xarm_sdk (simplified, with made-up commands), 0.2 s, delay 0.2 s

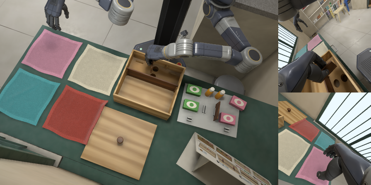R 439 -432 242, 0 0 -100, 100 0 0, 62, tips 15 8 125, 21 85 125, 4 86 125, -12 86 122, -28 89 109. L 387 31 163, 0 -3 -100, 2 100 -3, 0, tips 16 -39 123, 20 -55 126, 4 -51 124, -13 -48 121, -28 -50 110. Base. Camera 949 132 1130, -35 -9 -93, -40 91 7
right.set_servo_cartesian([439.0, -431.8, 241.6, -179.9, 0.1, 90.0])
right.set_gripper_position(551)
right.move_thumb(15.1, 8.2, 124.6)
right.move_index(20.6, 85.1, 125.2)
right.move_middle(4.2, 85.8, 125.3)
right.move_ring(-12.2, 86.3, 121.6)
right.move_little(-27.7, 89.1, 109.3)
left.set_servo_cartesian([387.3, 30.6, 163.0, -178.4, -0.1, 178.8])
left.set_gripper_position(0)
left.move_thumb(15.7, -38.6, 123.2)
left.move_index(20.4, -54.5, 126.0)
left.move_middle(3.6, -51.4, 124.4)
left.move_ring(-12.9, -47.5, 121.4)
left.move_little(-27.6, -49.5, 109.6)
base.move(0.0, 0.0, 0.0)

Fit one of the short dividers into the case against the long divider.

right.set_servo_cartesian([439.1, -432.0, 242.4, -179.9, 0.2, 90.0])
right.set_gripper_position(555)
right.move_thumb(15.2, 7.9, 124.6)
right.move_index(20.7, 84.9, 125.9)
right.move_middle(4.2, 86.0, 125.3)
right.move_ring(-12.2, 86.1, 121.6)
right.move_little(-27.9, 90.3, 109.2)
left.set_servo_cartesian([386.7, 4.8, 155.6, -178.2, 0.0, 178.6])
left.move_thumb(16.1, -69.6, 107.2)
left.move_index(19.0, -31.0, 114.7)
left.move_middle(4.3, -44.6, 120.8)
left.move_ring(-11.4, -42.9, 118.9)
left.move_little(-27.5, -49.5, 109.6)
base.move(-0.1, 0.0, 0.0)
